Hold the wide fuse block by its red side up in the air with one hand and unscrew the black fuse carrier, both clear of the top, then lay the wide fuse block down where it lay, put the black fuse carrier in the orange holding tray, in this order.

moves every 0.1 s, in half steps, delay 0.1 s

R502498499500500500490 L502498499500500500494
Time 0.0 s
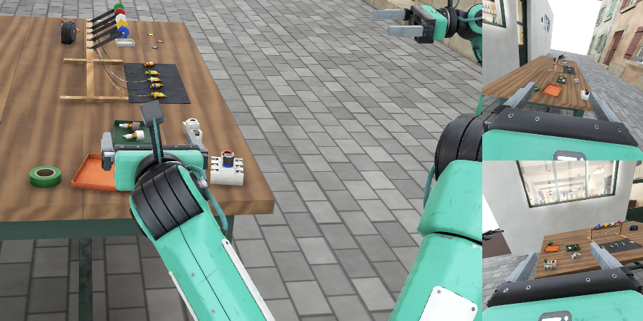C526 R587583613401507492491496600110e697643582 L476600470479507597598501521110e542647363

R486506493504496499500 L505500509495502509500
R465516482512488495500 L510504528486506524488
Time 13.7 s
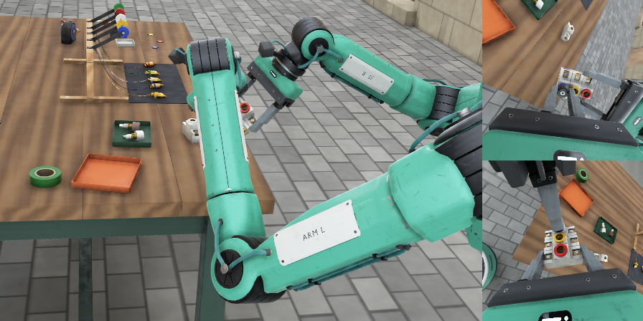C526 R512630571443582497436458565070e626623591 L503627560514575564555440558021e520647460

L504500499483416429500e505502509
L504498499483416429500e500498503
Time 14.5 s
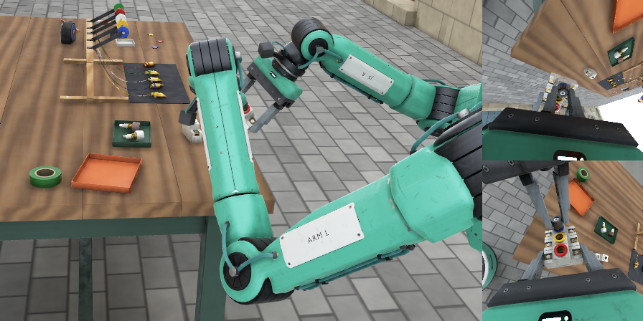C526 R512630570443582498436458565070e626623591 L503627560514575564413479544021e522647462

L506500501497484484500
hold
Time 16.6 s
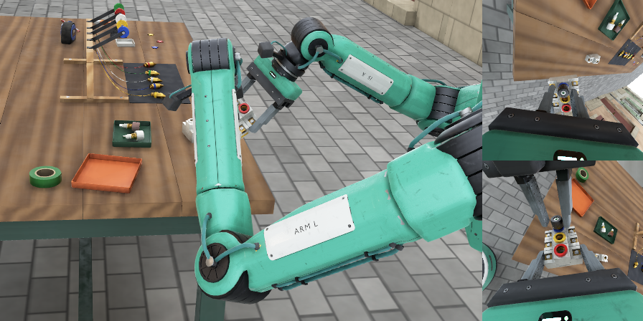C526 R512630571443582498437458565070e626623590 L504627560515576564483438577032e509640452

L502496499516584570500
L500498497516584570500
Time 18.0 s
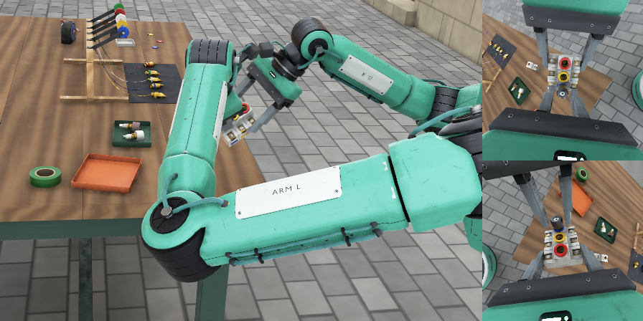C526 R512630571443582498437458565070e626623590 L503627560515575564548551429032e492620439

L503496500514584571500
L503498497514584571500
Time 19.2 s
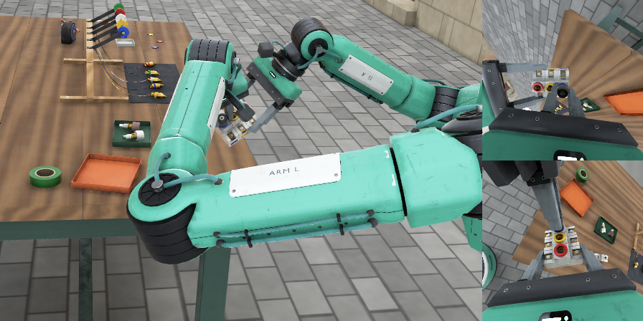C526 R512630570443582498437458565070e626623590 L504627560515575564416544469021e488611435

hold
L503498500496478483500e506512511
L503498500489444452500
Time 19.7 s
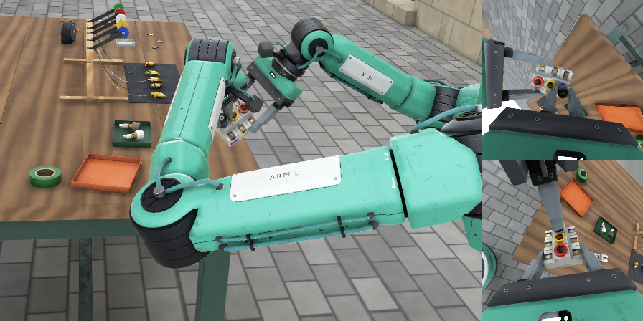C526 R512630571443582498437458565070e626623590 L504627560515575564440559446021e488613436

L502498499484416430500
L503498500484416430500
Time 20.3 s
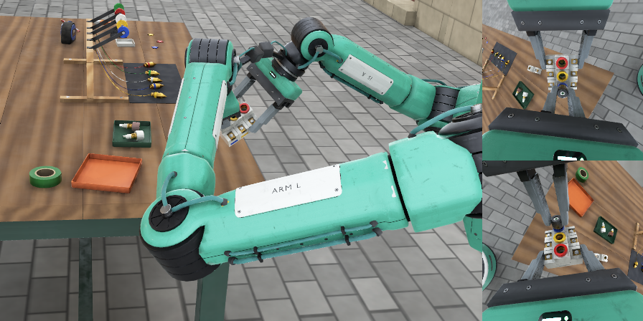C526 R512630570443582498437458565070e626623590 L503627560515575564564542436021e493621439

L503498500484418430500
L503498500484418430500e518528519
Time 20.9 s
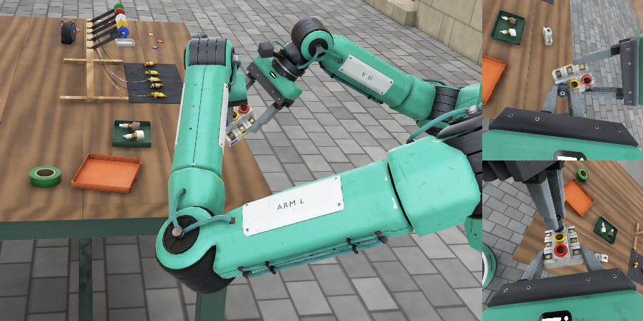C526 R512630571443582498437457565070e626623590 L503627560516575564592465519021e498629443

L504498499484414430500
L503498500484414430500
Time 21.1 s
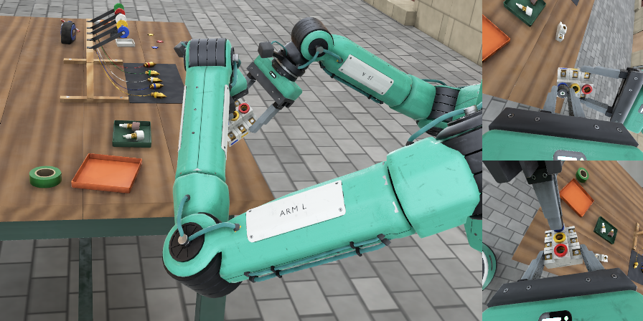C526 R512630571443582498437458565070e626623590 L503627559515575564576450541021e499631444

L503500500484416430500
L503500500484418430500e533530530
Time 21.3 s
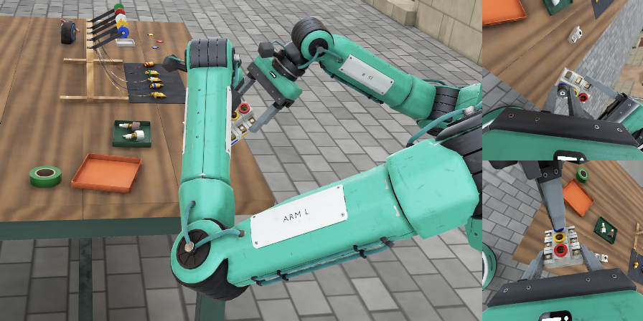C526 R512630571443582498437458565070e626623590 L503627559515575564534435568021e504636447

L504498499484416430500
L504498499484416430500
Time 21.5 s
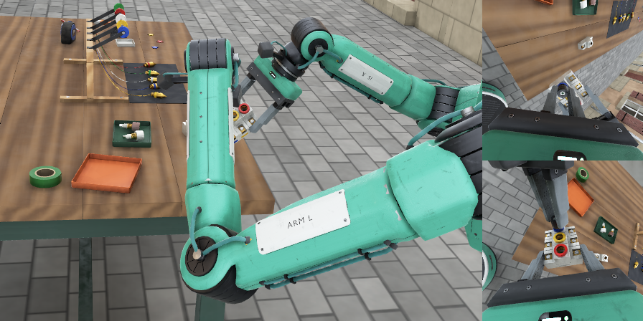C526 R512630571443582498437458565070e626623590 L503627559515575564504434575021e506637449

L506498501483418429500
L506498501483418429500e542526538
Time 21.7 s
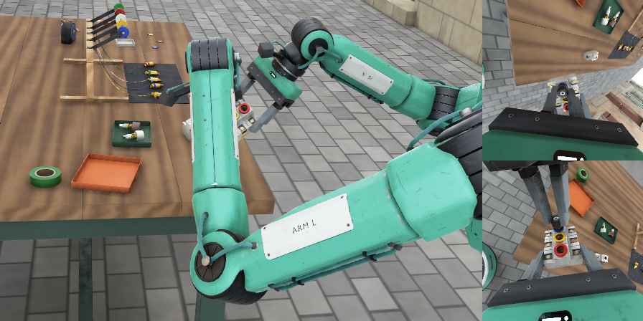C526 R512630571443582498437458565070e626623590 L503627559515575564454448572021e511642453

L506498501484418430500
L506498501484418430500
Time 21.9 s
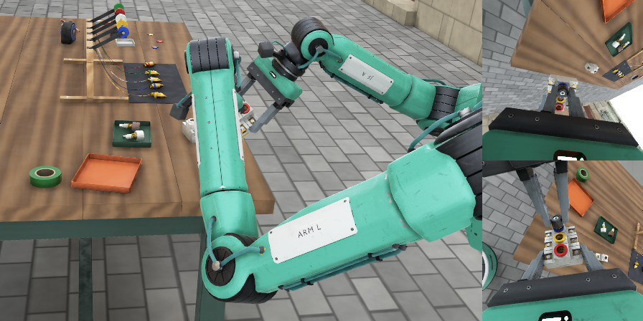C526 R512630571443582498437458565070e626623591 L503627559515575564423468555021e516645457

L504498499488440448500
L504500499495472475500
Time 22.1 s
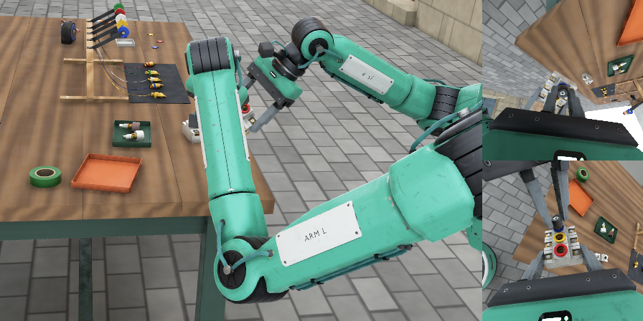C526 R512630571443582498437458565070e626623591 L503627559515575564409486538021e518646459

hold
L503498500
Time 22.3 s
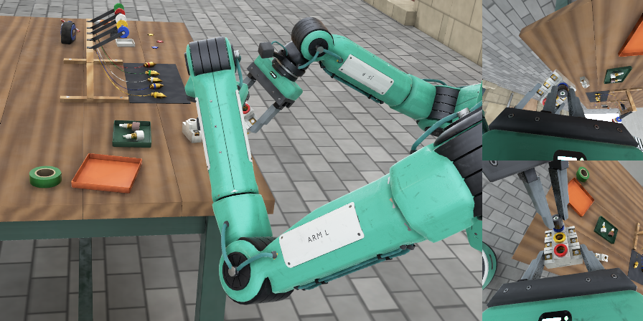C526 R512630571443582498436458565070e626623591 L503627559515575564405492531021e520647460

L503498500498502501510
hold
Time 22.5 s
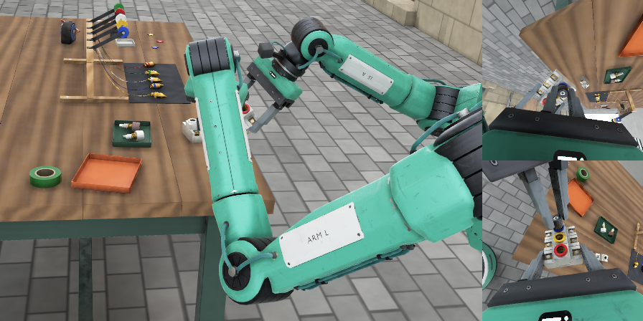C526 R512630571443582498437458565070e626623590 L503627559515575564406492532032e520647461

hold
L502496499505522519500
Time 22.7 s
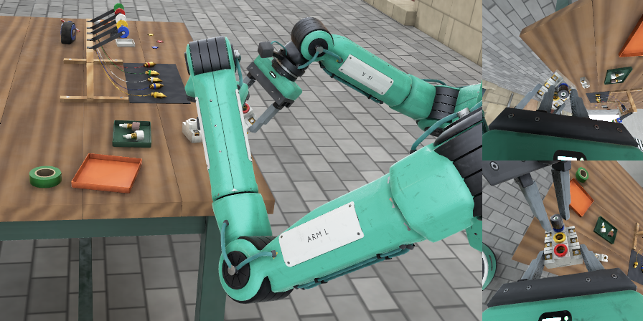C526 R512630571443582498437458565070e626623590 L503627559515576564406492532031e520647461

L502496499513556547500e472486479
L500496497515576565500
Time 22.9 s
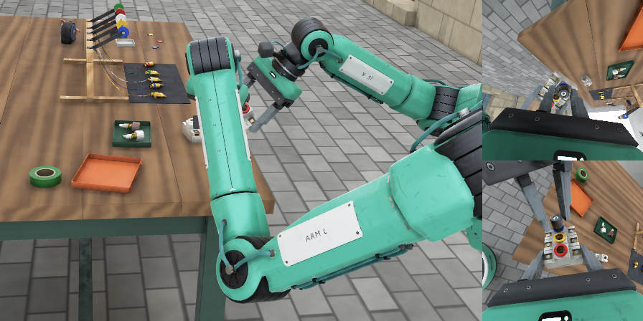C526 R512630571443582498437458565070e626623590 L503627560515575564416475549031e517645458

L500498497516582570500
L502498499516584570500
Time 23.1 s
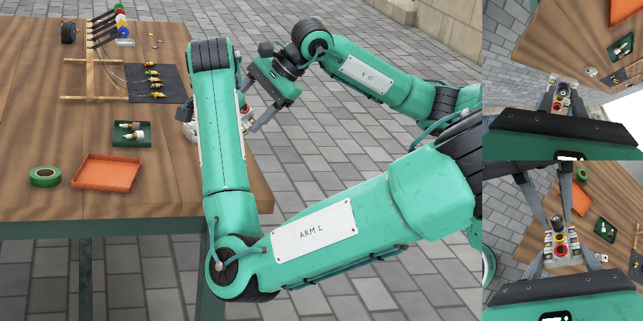C526 R512630571443582498437458565070e626623590 L503627559515576564444453568031e512643455

L502496499517584571500
L502498499517584571500e468474474
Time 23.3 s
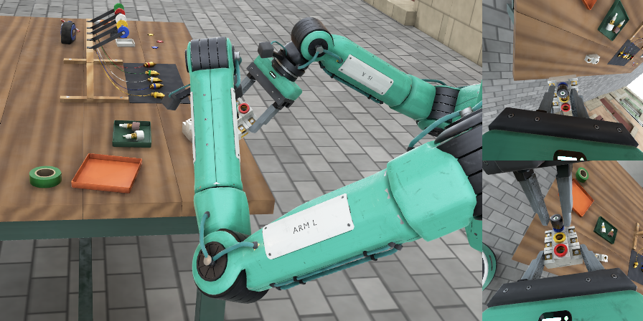C526 R512630571443582498437458565070e626623590 L503627560515575564483438577031e508639451

L502498499516584570500
L503498497516584570500
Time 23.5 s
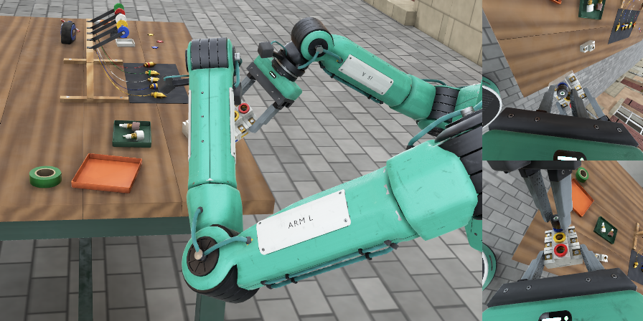C526 R512630571443582498437458565070e626623590 L503627560515575564524435572031e505636448

L500496497516582570500
L500496497516584570500
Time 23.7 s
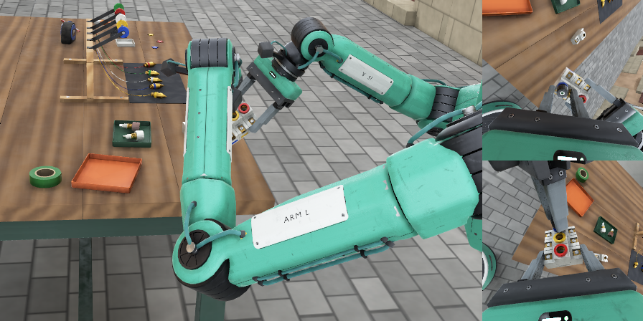C526 R512630571443582498437458565070e626623590 L503627559515575564560442555031e501633446

L502496499516584570500
L502498499516584570500e483478488
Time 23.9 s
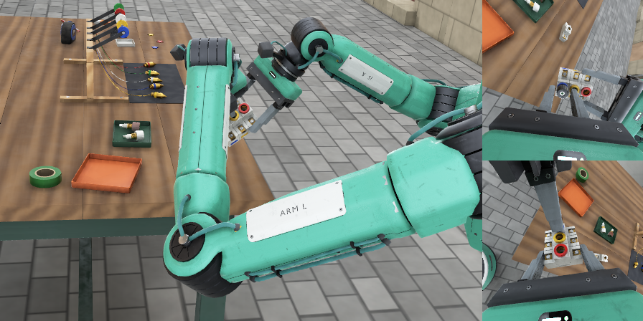C526 R512630571443582498437458565070e626623590 L503627559515575564587459528031e498629444

L502498499517584571500
L504498499517584571500
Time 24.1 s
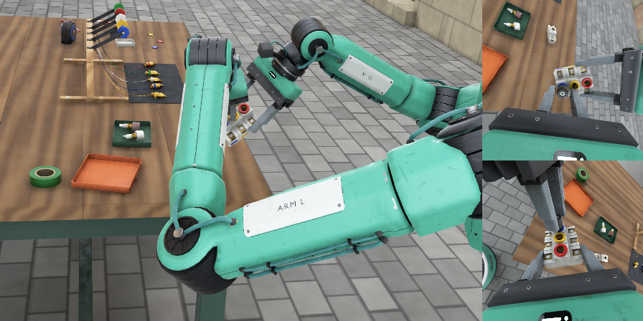C526 R512630571443582498437458565070e626623590 L503627559515575564597477504031e497628443

L502496499516584573500
L502496499514584571500
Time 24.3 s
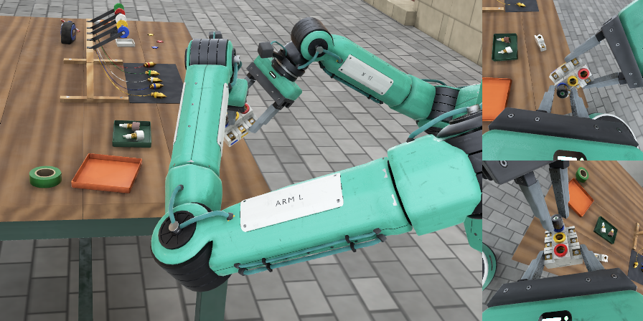C526 R512630571443582498437458565070e626623590 L503627559515575564593511466031e494624440

L502496499516584570500
L502498499516584570500
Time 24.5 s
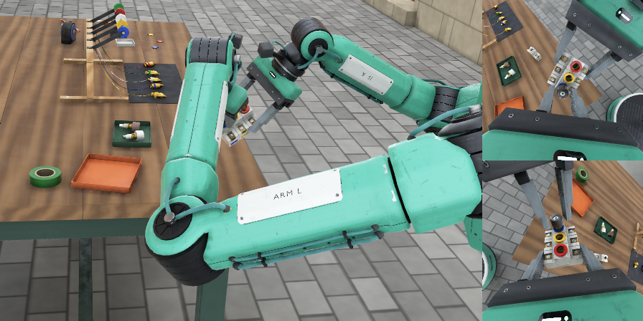C526 R512630571443582498437458565070e626623590 L503627559515575564572536441031e493621439

L502498499514584571500
L503498497516584573500
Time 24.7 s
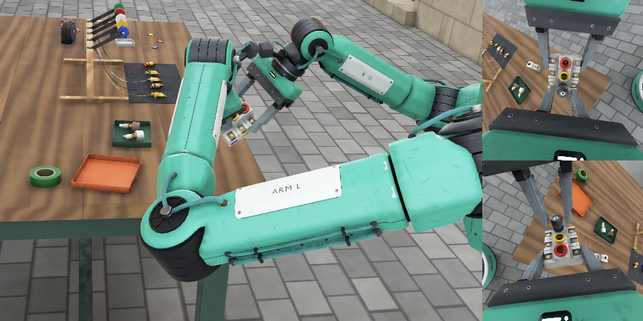C526 R512630571443582498437458565070e626623590 L503627559515575564548551429031e492620438

L504496499517584571500
L502498499514584571500
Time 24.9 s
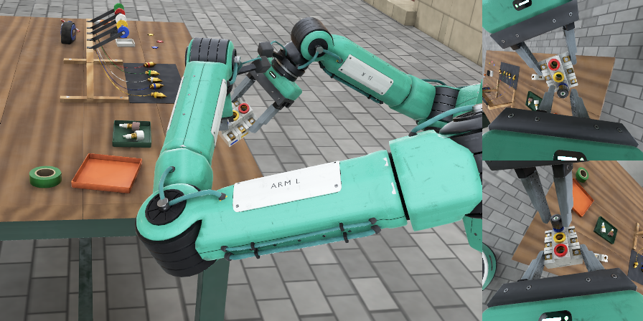C526 R512630571443582498437458565070e626623590 L503627559515575564508564424031e490617437

L502496499515584571500
L502498499514584571500
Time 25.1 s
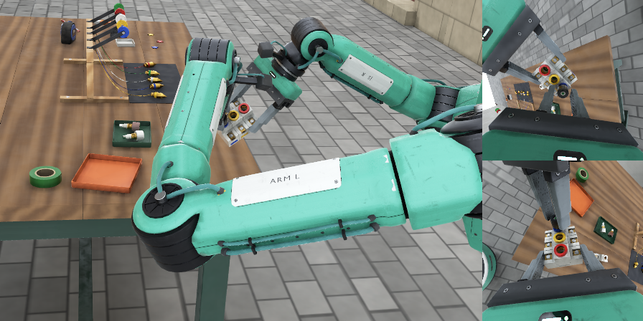C526 R512630570443582498437458565070e626623590 L503627559515575564468565431031e489614437

L502496499516582570500
L504498499512562552500
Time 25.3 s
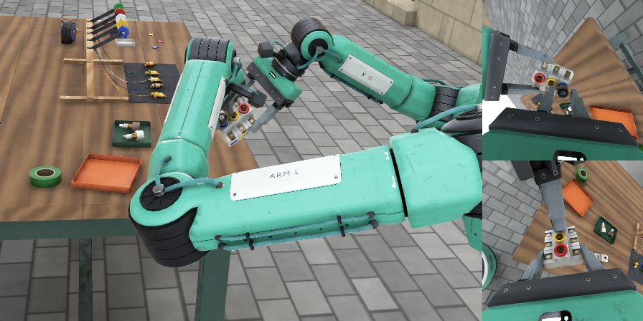C526 R512630571443582498437458565070e626623590 L503627559515575564433555451031e488612436

L504498499503528523500
hold
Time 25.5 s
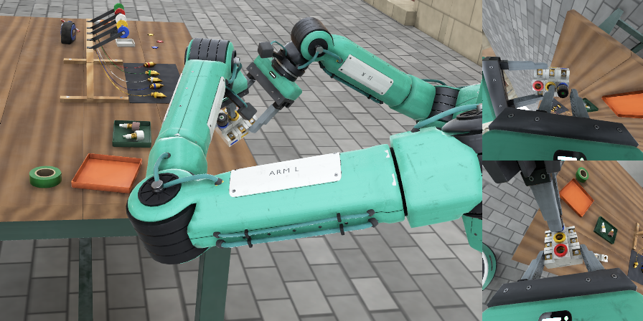C526 R512630570443582498437458565070e626623590 L504627559515575564416544468031e487610435

L502496499500500500481
hold
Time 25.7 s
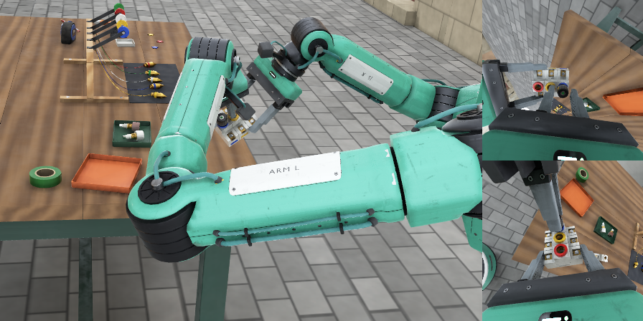C526 R512630571443582498437458565070e626623590 L503627559515575564416544468022e487610435

hold
L503498500
hold
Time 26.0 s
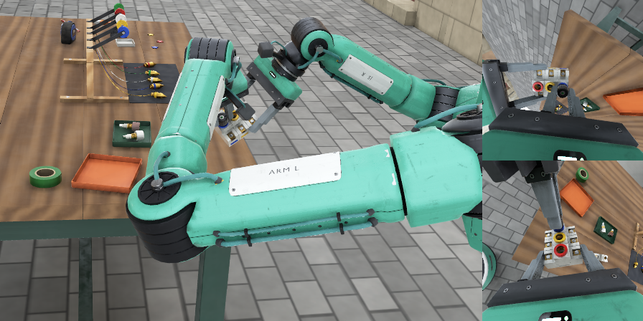C526 R512630570443582498437458565070e626623590 L503627559515575564416544468021e487610435

L503498500496478483500e505512506
L502498499490444454500
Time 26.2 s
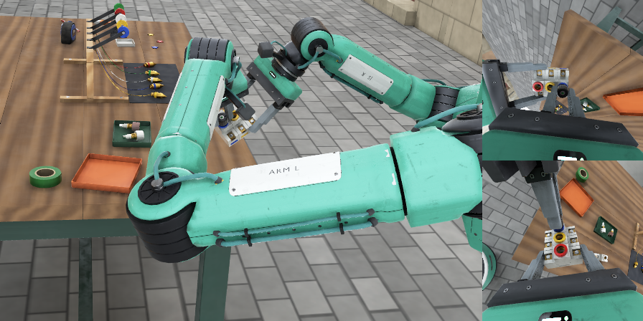C526 R512630571443582498437458565070e626623590 L503627559515575564421548462021e488611436

L503498500486422436500
L503498500484416430500
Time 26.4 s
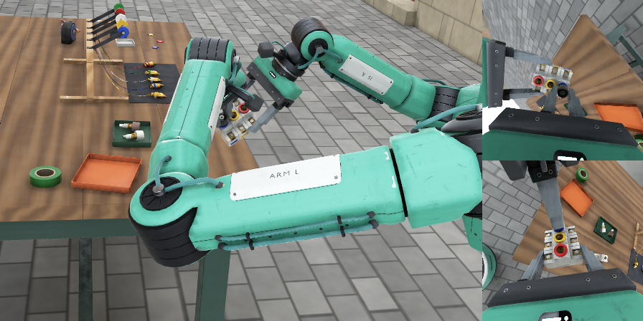C526 R512630571443582498437457565070e626623590 L503627559515575564440558446021e488612436

L503498500486416429500
L502498499486416429500
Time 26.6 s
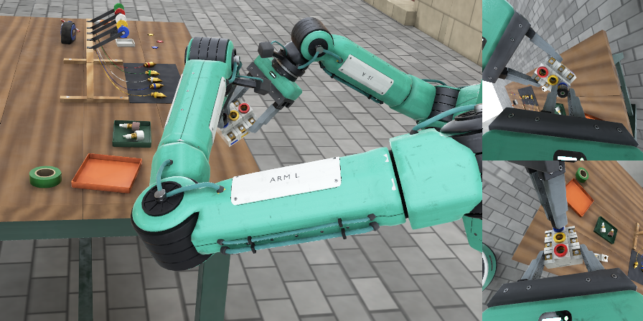C526 R512630571443582498437458565070e626623590 L503627559515575564487566426021e489615437

L502498499486416429500
L502498499485418432500e514528514
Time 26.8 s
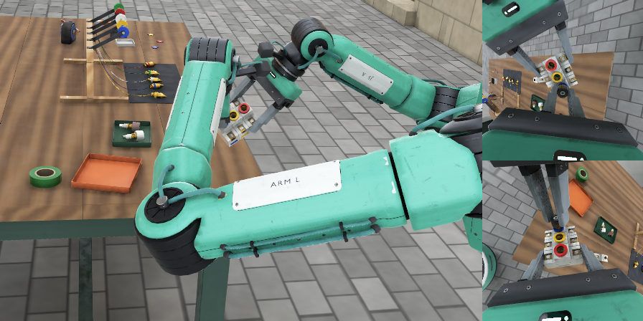C526 R512630571443582498437458565070e626623590 L503627559515575564528559424021e491617437

L503498500485418432500
L503498500484416430500
